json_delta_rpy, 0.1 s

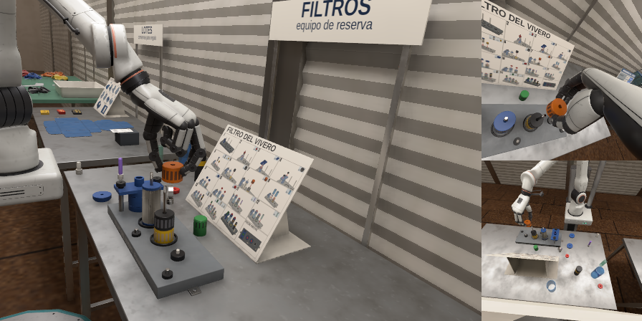R 389 -412 239, 0 0 -100, 86 -50 0, 39, tips 23 36 176, 34 98 178, 9 95 178, -15 61 79, -31 60 72. Base. Camera 83 -1154 507, 53 79 -29, 84 -53 9

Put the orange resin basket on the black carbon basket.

{"arm": {"position": {"x": -1.0, "y": 2.3, "z": -1.2}, "grip": 0.18, "thumb": {"thumb_x": -1.0, "thumb_y": -0.2, "thumb_z": 0.1}}}
